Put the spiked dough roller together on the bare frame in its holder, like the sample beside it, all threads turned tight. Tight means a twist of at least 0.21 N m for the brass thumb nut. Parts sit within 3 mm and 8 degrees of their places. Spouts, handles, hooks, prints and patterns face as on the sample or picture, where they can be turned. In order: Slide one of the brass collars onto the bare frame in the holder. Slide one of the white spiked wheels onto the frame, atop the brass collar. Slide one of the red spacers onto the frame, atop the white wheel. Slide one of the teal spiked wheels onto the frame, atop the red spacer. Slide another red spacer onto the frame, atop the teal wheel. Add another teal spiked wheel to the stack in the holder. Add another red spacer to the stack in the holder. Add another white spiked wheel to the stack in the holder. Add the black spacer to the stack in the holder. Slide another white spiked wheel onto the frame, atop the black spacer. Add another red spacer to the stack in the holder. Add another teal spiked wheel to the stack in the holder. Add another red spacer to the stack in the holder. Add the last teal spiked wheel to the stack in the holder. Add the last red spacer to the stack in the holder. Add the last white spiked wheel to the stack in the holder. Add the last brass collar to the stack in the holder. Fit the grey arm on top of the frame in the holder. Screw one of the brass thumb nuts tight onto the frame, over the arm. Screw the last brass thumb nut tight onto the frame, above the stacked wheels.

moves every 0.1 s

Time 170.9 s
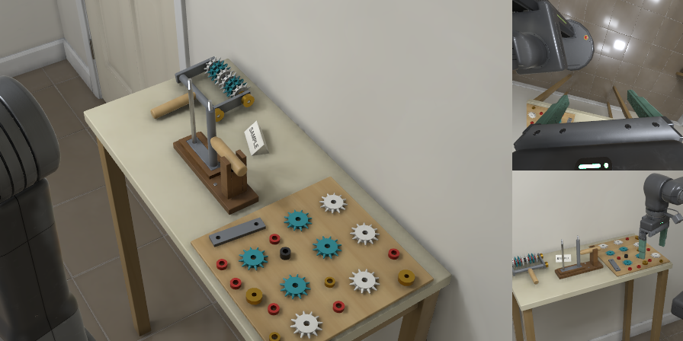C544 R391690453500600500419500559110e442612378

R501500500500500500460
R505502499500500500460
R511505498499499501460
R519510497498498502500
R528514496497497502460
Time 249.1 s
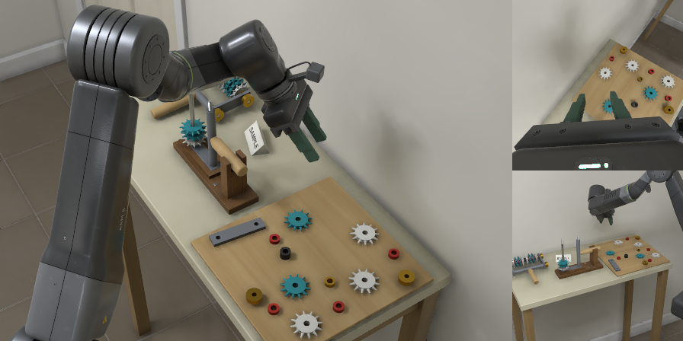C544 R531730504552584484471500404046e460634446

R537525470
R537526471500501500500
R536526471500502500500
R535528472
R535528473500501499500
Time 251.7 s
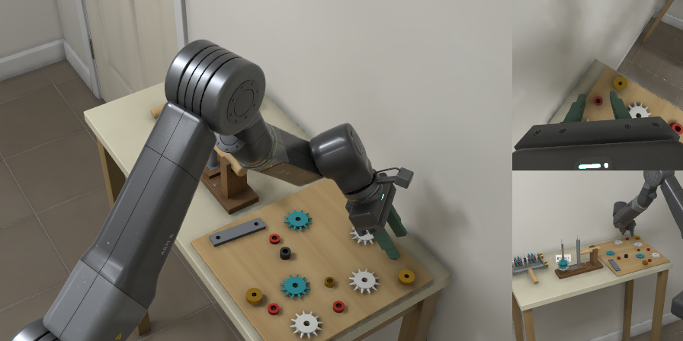C544 R567763478551584482467500406046e488648447

R501512500
R501513499
R500511499
R499506499
hold
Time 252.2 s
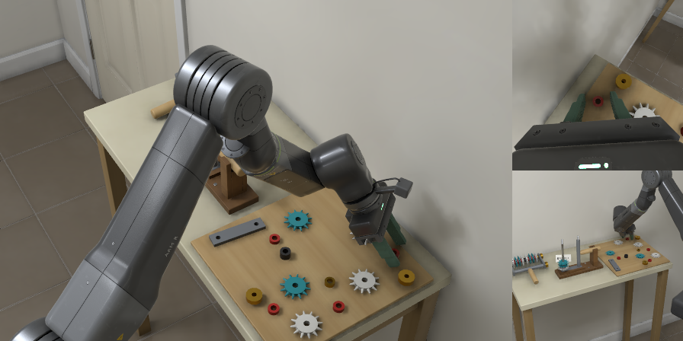C544 R567769478551584482467500406046e490652449

hold
R499499500500500500460
R499499500500500500460
R499499499500500500460
R499499499500500500460
R499499499500500500477
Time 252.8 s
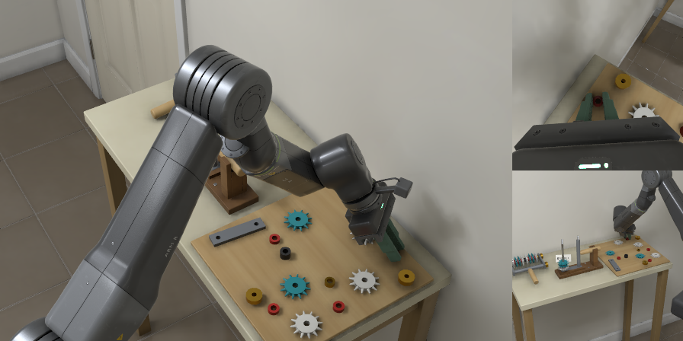C544 R567769478551584481467499406018e490652449

hold
R499498500
R499493500
R497485502
R489478508
R480474514
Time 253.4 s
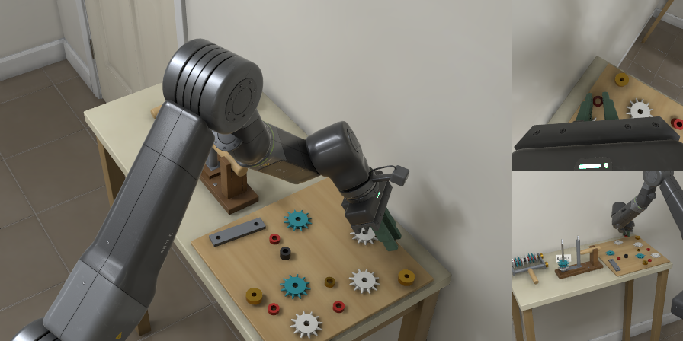C544 R564762480551584482467500406018e487649448

R472472520500499499500
R467472524
R464473527500499500500
R463474527
R463475527500498501500
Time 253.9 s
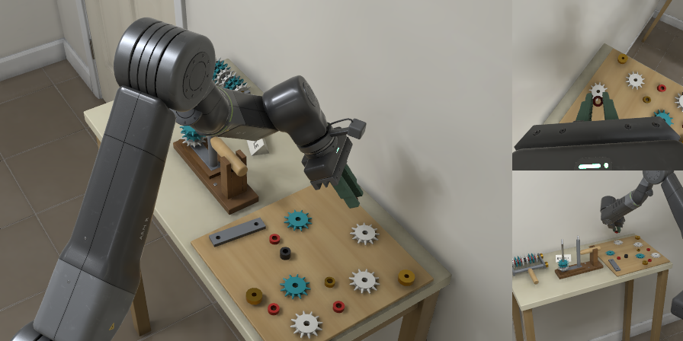C544 R545747494552584483469500405018e472641449

R463475528
R463476527500498500500
R463476527
R463476527500498500500
R463476528
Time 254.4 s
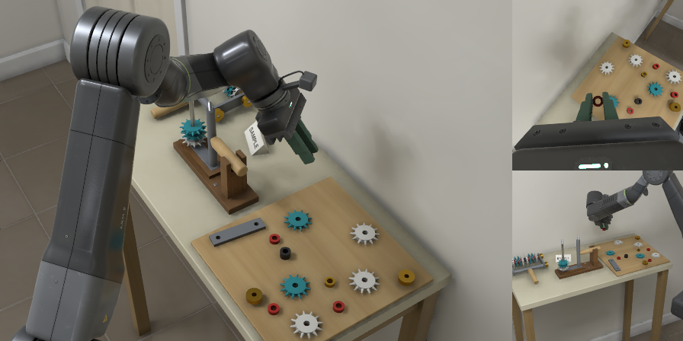C544 R525734509553584485472500404018e459637450

R463477528500498500500
R463478528
R463478528500498500500
R463478528
R463478528500498501500
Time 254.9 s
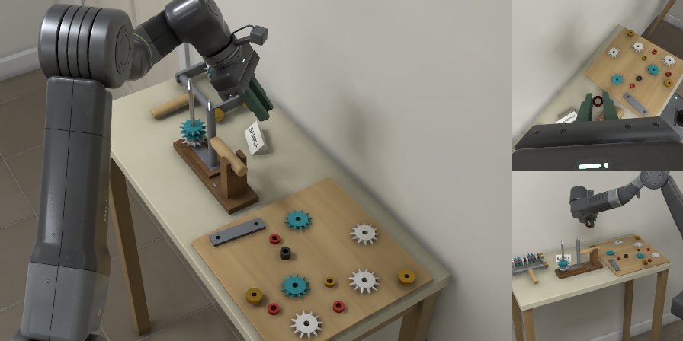C544 R504722525553584486475500403018e448637453

R462479528
R462481528501499500500
R462484528501498500500
R461487529500498500500
R461491529
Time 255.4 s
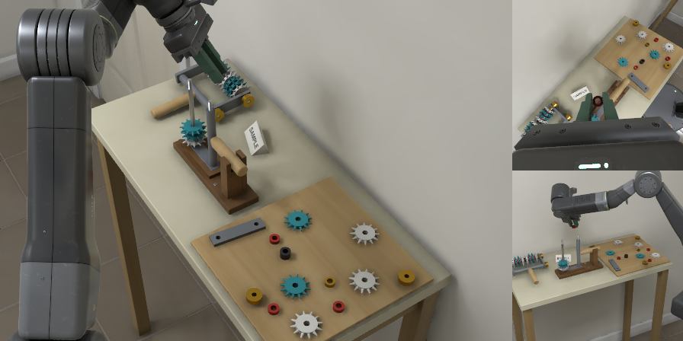C544 R482714541553584488478500402018e438642459

R465499526500499500500
R470506522
R479512515
R487516509
R494514503
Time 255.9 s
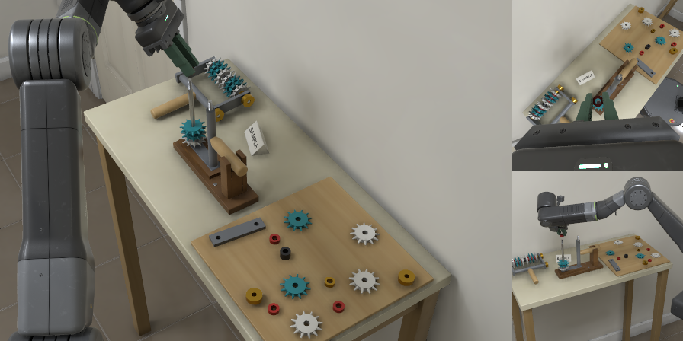C544 R470719551553584488479499402018e431651468

R498510500
R500505499
hold
hold
hold
R501499498
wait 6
R501499498
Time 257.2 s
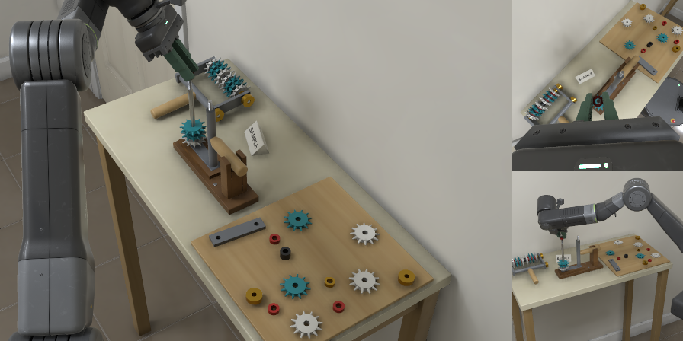C544 R470722551553584488479500402018e430652469

hold
hold
R500499498
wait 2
R500501498
R500505498
R500509498
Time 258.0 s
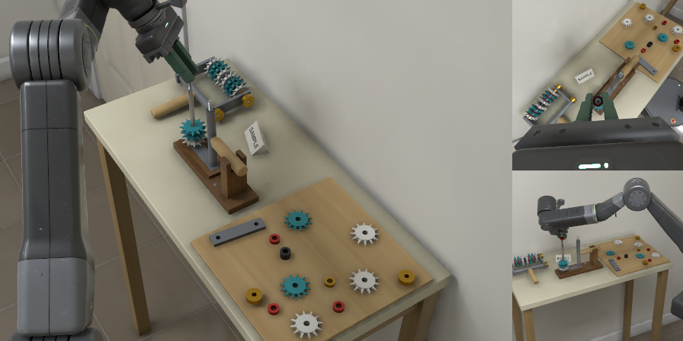C544 R470723551553584488479500402018e430652469

R500512499
R500514499
R500515498
R501520498
R501526498
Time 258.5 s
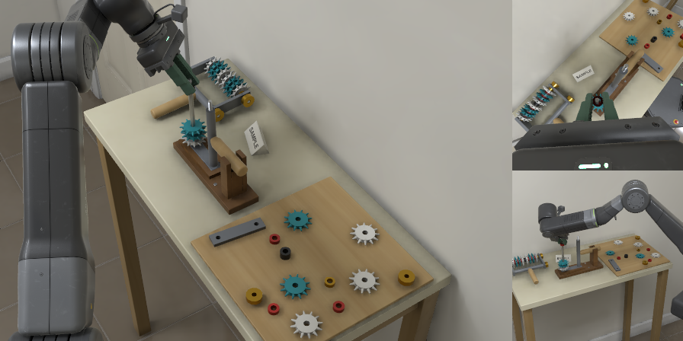C544 R470731551553584488479500402018e430654470

R500533499
R500536499
R500533498
R500526498
R500518498
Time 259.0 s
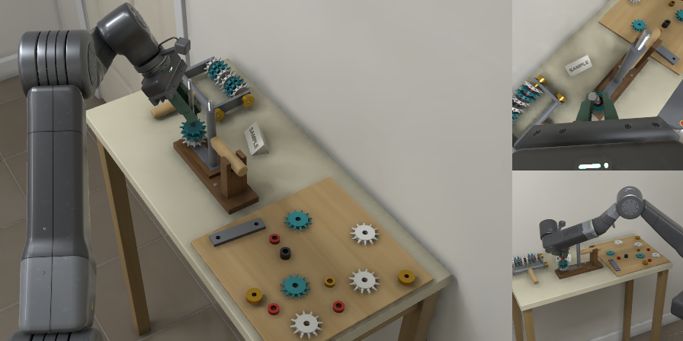C544 R470749551553584488479500402018e430661475

R500511499
R500505499
hold
hold
R500499498500500500540
R500499498500500500540
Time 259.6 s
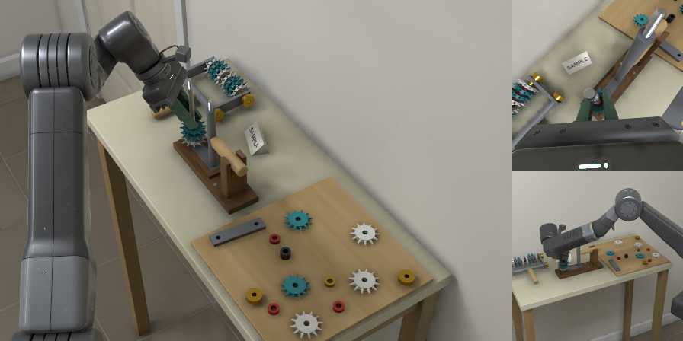C544 R470752551553584488479500402018e430662476

R500499499501500500540
R501499499501500500540
R501498498500500500527
R500499498
hold
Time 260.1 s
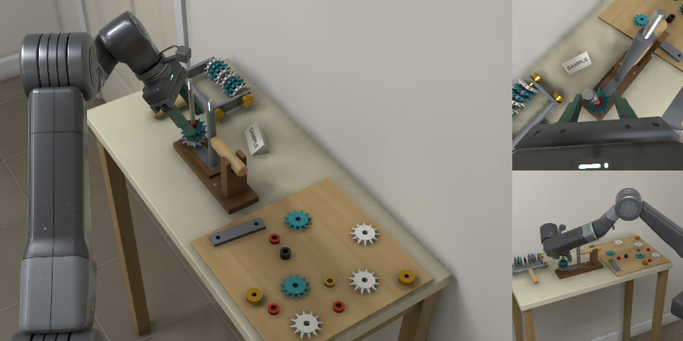C544 R470752551553584488479500402058e430662476

R500499499
hold
hold
R499495499
R497489499
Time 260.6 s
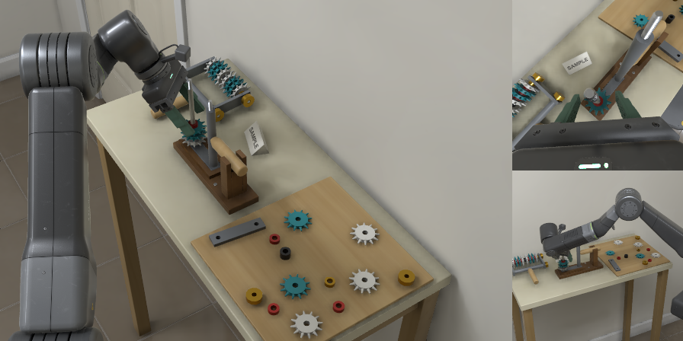C544 R469751551553584488479500402066e430662476

R496479499
R496469497
R499460494
R505453490
R514454485
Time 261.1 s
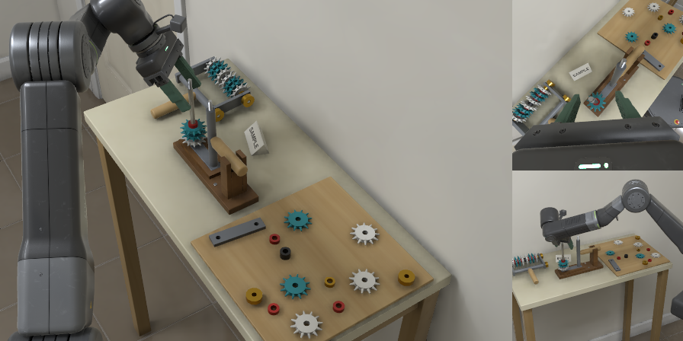C544 R470732548553584489479500402066e430653470

R521462480500501500500
R528472475
R535481470500501500500
R539489468500502500500
R541497467
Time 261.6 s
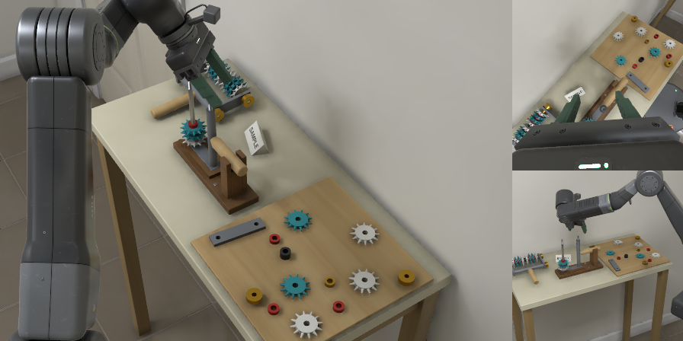C544 R488721534553584488477500403066e438640458

R541504468500501500500
R541509469500501500500
R540513470
R540516470500502499500
R539518471
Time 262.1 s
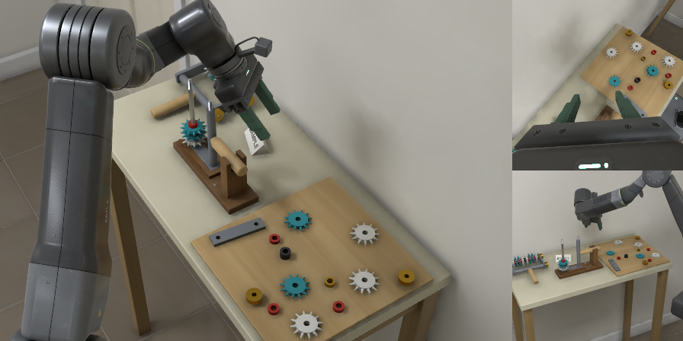C544 R510728518553584486475500403066e449636451

R539520472500501500500
R539522473500501500500
R538523473500501500500
R537524474500501500500
R537525474500501500500
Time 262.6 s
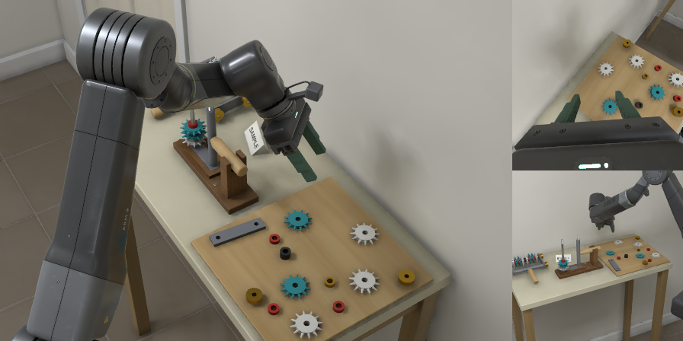C544 R531741504552584485473500404066e461637450

R537526475500501500500
R536527475
R534526477500501499500
R531526479
R525524483
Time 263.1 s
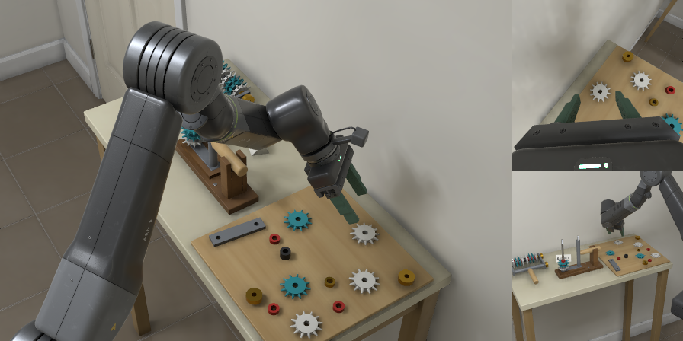C544 R550756492552584484471499404066e475644451

R518521487
R511517492
R505512496501501500500
R501507499
R499503500500500500500
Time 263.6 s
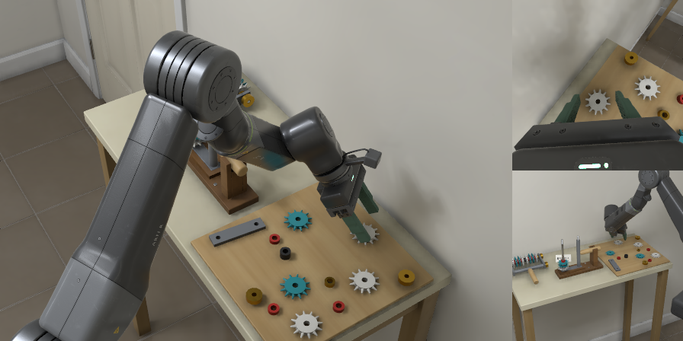C544 R555763490552584484471500404066e481648453

hold
R500499499
R500499499
hold
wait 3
R499499500
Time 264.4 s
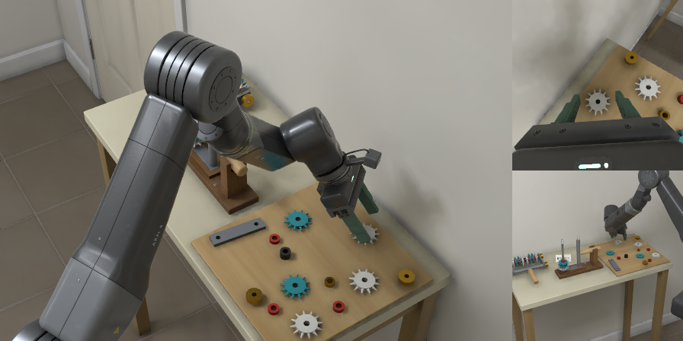C544 R555763490552584484471500404066e481649453

hold
hold
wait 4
R499506499
R499512500
R500513500
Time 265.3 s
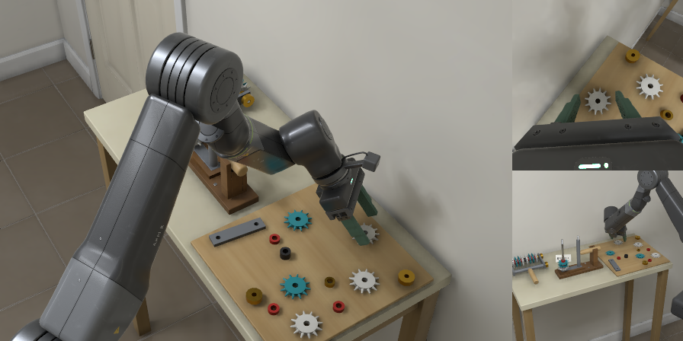C544 R554766490552584484471500404066e481650454

R500510499
R500506499
hold
R499499499
hold
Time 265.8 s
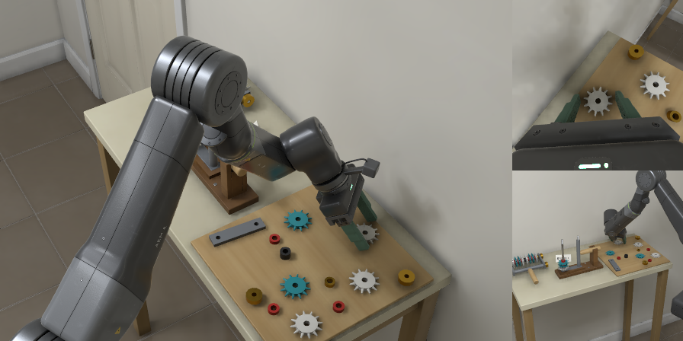C544 R555769490552584484471500404066e482652455

R499499499500500500460
R500499500500500500460
R500499500500500500460
hold
hold
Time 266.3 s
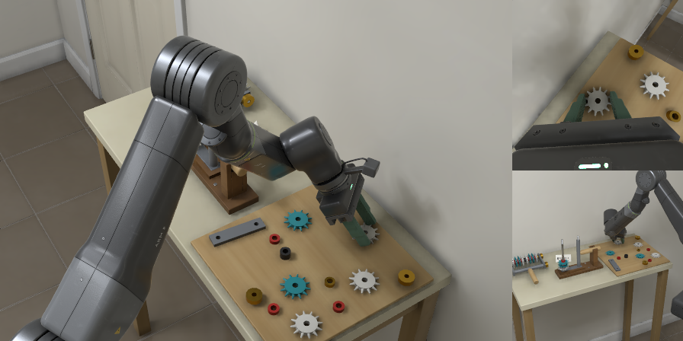C544 R555769490552584484471500404038e482652455

R499500499500500500460
R499501499500500500490
R499501499500500500490
R499500499500500500490
R499495499
R497487501
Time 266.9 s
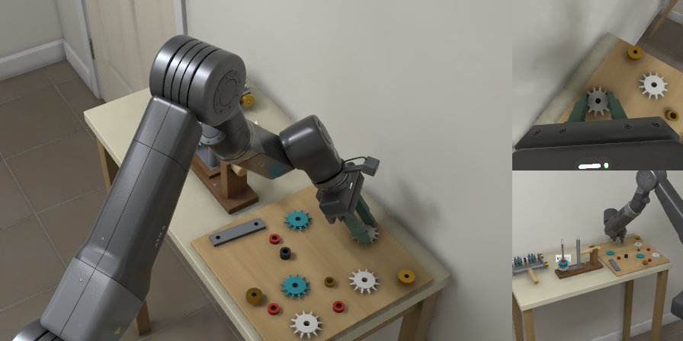C544 R554767490552584484471500404037e482651455

R490477506
R482472512
R474470518500499500500
R468471522
R466471524500499500500
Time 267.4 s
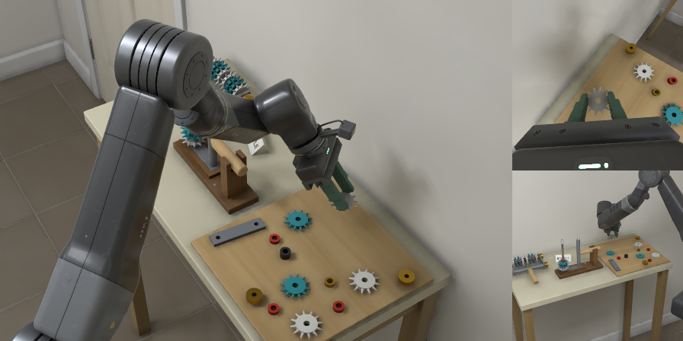C544 R542752499552584485472500404037e472644453

R465471524
R465472524500499500500
R465473525500499500500
R465474525500499500500
R465474525500499500500
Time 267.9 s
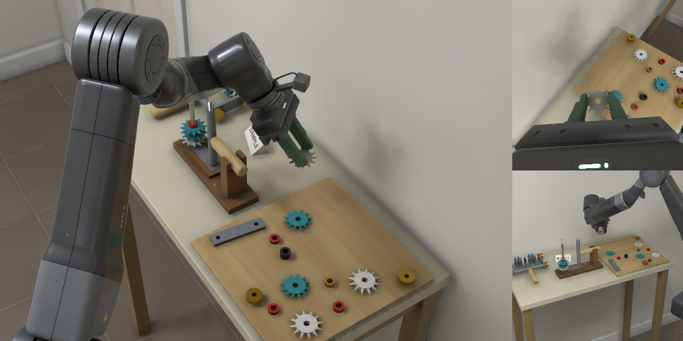C544 R522738513553584486474500404037e458639453

R465473525500498500500
R464474525
R464474525500499500500
R464475525500499500500
R464476525500498501500
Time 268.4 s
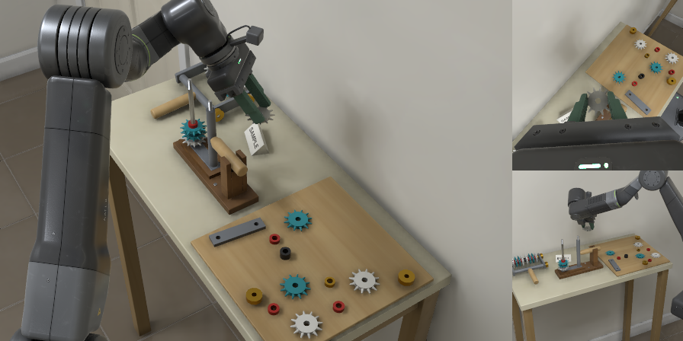C544 R502724527553584487476500403037e447638454

R464477525
R464478526500499500500
R463480527
R462484527500499500500
R463490526
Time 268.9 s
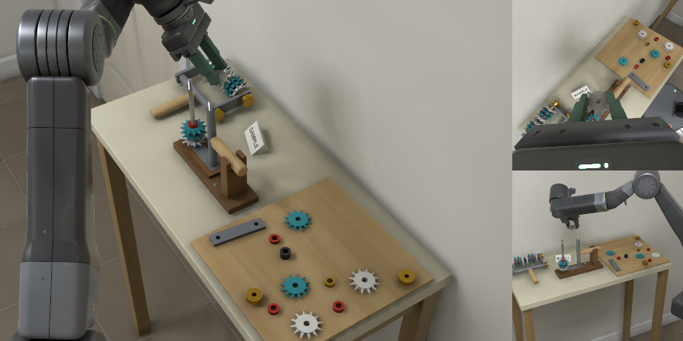C544 R482714542553584488478499402037e437643460

R466498524501499500500
R471505520
R480512513
R488516508
R495514503
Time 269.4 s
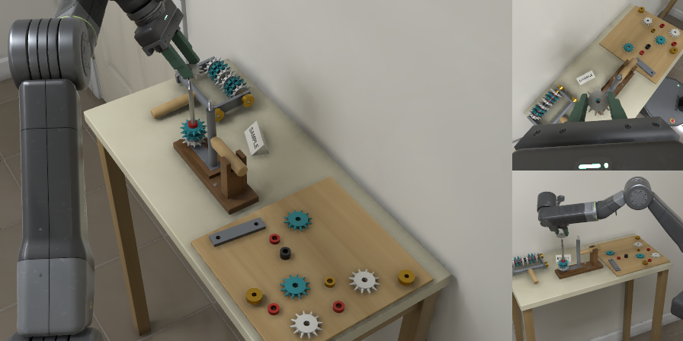C544 R469719551553584488479500402037e431651468

R498510500
R500504498
R500501498
hold
R501499499
hold
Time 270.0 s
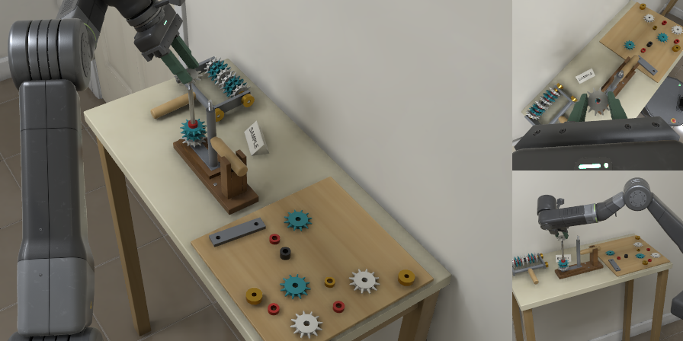C544 R469721551553584489479500402037e430652468

hold
hold
hold
R501499498
R501499497
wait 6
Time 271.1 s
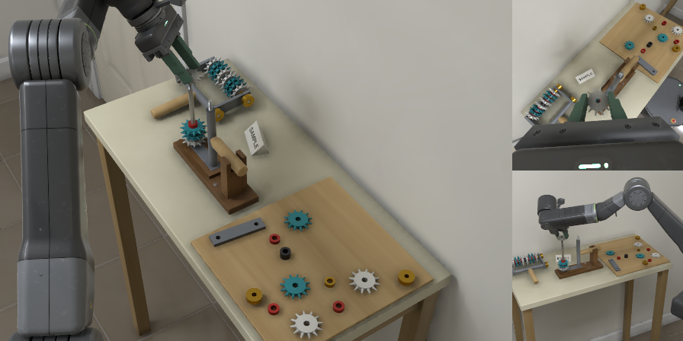C544 R470721551553584489479500402037e430652468

R500501499
R500504499
R500509499
R500512499
R500513499
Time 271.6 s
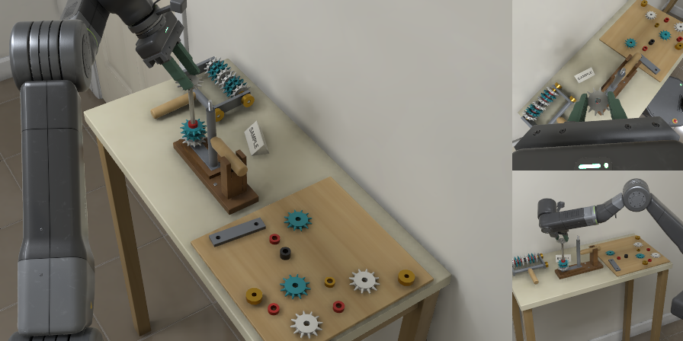C544 R470726551553584489479500402037e430653469

R500514498
R501519498
R501524499
R500530499
R500533499
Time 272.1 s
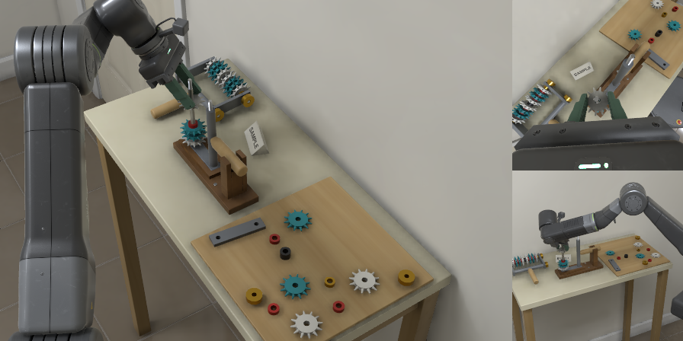C544 R470739551553584489479500402037e430656472

R500530498
R500524498
R500517498
R500511499
hold
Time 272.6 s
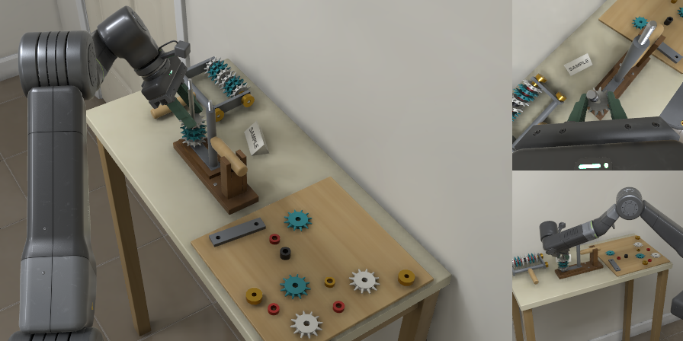C544 R470750551553584489479500402037e430661475

hold
hold
R500499498500499500510
R500499498500499500509
R500499499500500500500
hold
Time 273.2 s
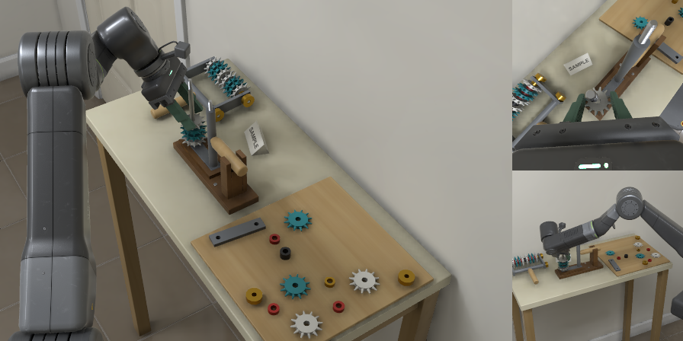C544 R470750551553584489480500402047e430661475

R500496499
R498489499
R497479500
R498469501
R503460500
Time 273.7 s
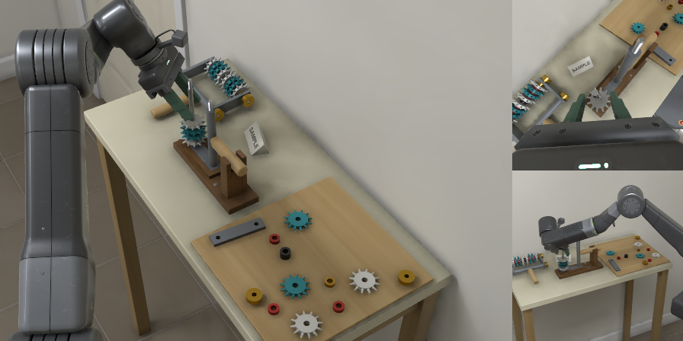C544 R469742552553584489480500402046e430658473

R509455497500501500500
R515458490500502500500
R518465482
R520475473500501500500
R522484463500502500500
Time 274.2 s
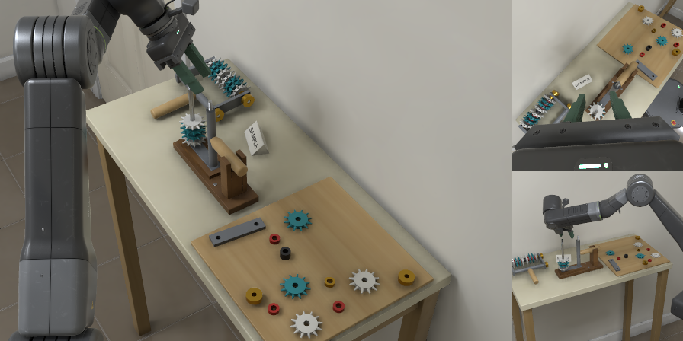C544 R477722545553584488478500403046e434647465

R523493457500502500500
R523500454500502500500
R522506453500502500500
R522511454500502500500
R522515456500502500500
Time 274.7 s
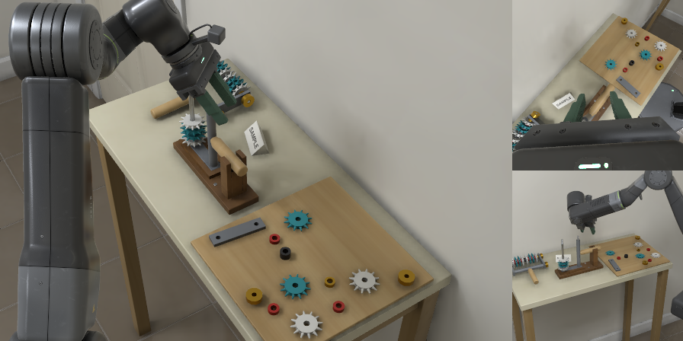C544 R489724521552584486474500403046e440633450

R523519457500503500500
R523521458
R522524460500502500500
R522526461500502500500
R522528462500502500500
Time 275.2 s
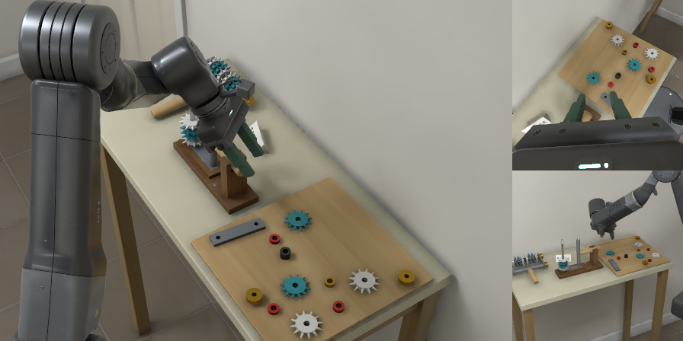C544 R502737499552584484470500405046e447629443

R521528463500502500500
R521529465
R520530467500501500500
R517529470500502500500
R513526477
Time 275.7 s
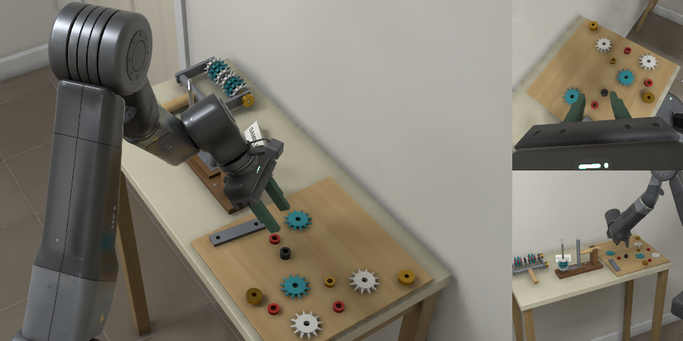C544 R513753481551584482467500406046e456631444

R510523483
R506519489
R502512494
R500507498
R500503499
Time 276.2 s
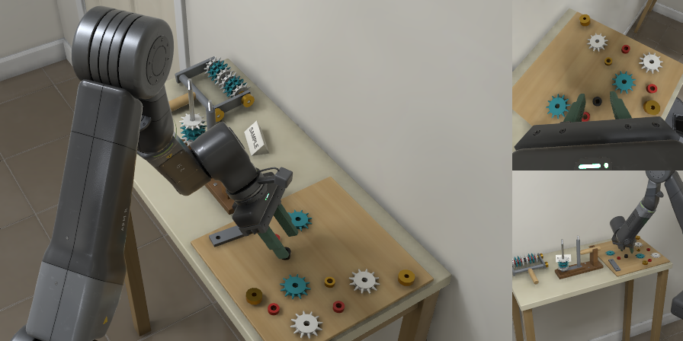C544 R516762477551584482467500406046e460635447

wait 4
R500500500
R499500500
hold
hold
hold
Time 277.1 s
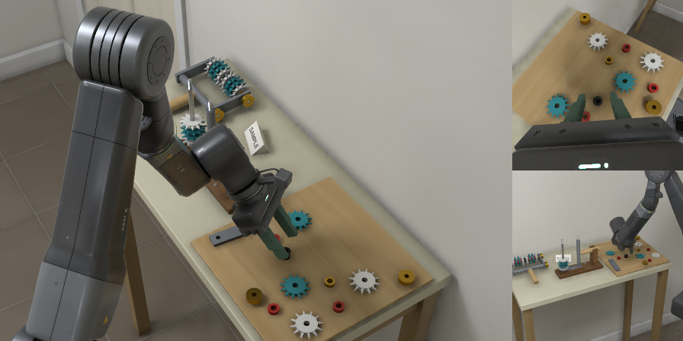C544 R516763477551584482467500406046e460636448

hold
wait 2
R501506500
R501512500
R501513500
R500510499
